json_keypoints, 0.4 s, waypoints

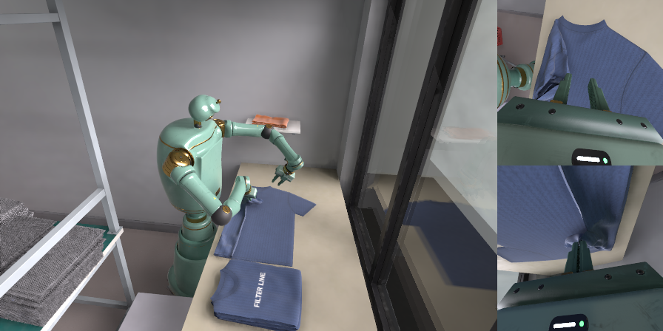R 312 80 901, 1 57 -82, -100 2 0, 2. L 435 248 938, -53 18 -83, 84 23 -50, 32. Base. Camera 726 -1291 1877, -26 84 -47, 96 30 1
{"right": {"points": [311.1, 12.0, 999.8, 322.9, 79.9, 900.9, 300.9, 80.3, 901.0]}, "left": {"points": [499.3, 226.6, 1037.5, 457.0, 253.5, 925.4, 413.2, 241.7, 951.3]}, "base": [0.0, 0.0, 0.000]}

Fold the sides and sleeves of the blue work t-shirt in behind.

{"right": {"points": [308.2, 8.9, 1002.9, 319.5, 77.6, 904.7, 299.5, 78.0, 904.7]}, "base": [-0.2, -0.1, 0.000]}
